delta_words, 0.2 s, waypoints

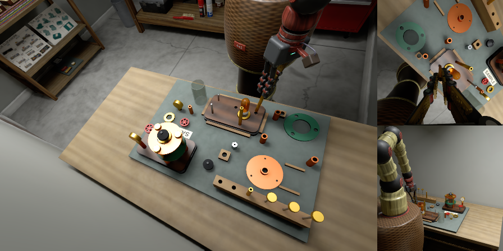R 167 498 399, -16 98 -6, -89 -17 -42, 9. Base. Camera 668, -16 85 50, 98 19 0

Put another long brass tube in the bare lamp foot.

R away 1 close 8 B500500500
